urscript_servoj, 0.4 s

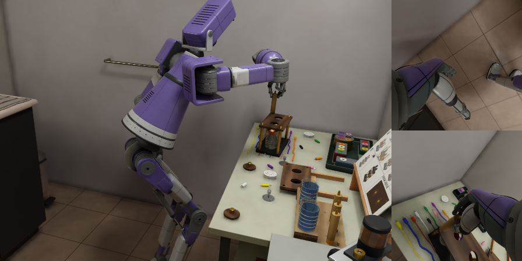R joints 125 11 -92 89 59 -93 95, 575 31 1011, 0 0 -100, 95 -32 0, 20, tips 7 27 124, 24 63 124, 6 61 126, -10 43 56. L joints -4 24 13 63 43 -59 19, 17 365 485, -53 -61 -59, -30 -52 80, 96, tips 15 12 123, 21 -106 124, 4 -106 125, -13 -107 122. Torso joints 407. Base. Camera -554 -1482 1512, 38 85 -37, 92 -39 5
servoj([2.1731, 0.1973, -1.5991, 1.5515, 1.0366, -1.6288, 1.6561]) # right
rq_move(201) # right
set_thumb([0.007, 0.027, 0.124]) # right
set_index([0.024, 0.063, 0.124]) # right
set_middle([0.006, 0.061, 0.126]) # right
set_ring([-0.010, 0.043, 0.056]) # right
servoj([-0.0763, 0.4127, 0.2317, 1.0979, 0.7586, -1.0262, 0.3373]) # left
rq_move(0) # left
set_thumb([0.015, 0.012, 0.123]) # left
set_index([0.021, -0.106, 0.124]) # left
set_middle([0.004, -0.106, 0.125]) # left
set_ring([-0.013, -0.107, 0.122]) # left
set_torso([0.407])
set_base([0.000, 0.000, 0.0000])

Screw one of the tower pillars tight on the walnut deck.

servoj([2.1631, 0.3442, -1.5871, 1.6532, 1.0679, -1.3288, 1.2185]) # right
rq_move(165) # right
set_thumb([0.013, 0.020, 0.124]) # right
set_index([0.024, 0.071, 0.125]) # right
set_middle([0.006, 0.072, 0.125]) # right
set_ring([-0.010, 0.042, 0.061]) # right
servoj([-0.0746, 0.4127, 0.2311, 1.0941, 0.7586, -1.0251, 0.3359]) # left
set_base([0.000, 0.000, -0.0004])
